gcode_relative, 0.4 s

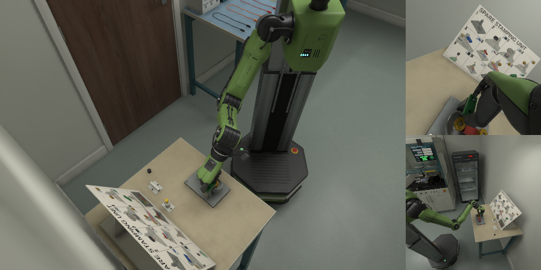R 581 -383 90, -2 -4 -100, 76 -65 0, 28, tips 15 17 124, 15 75 125, 6 45 63, -10 43 56. Camera 1101 -360 1075, -61 -5 -79, -5 100 -2

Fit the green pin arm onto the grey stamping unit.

G91 G1 X-0.5 Y-1.8 Z-3.5 A-0.1 B-0.4 C-0.5 S12.4
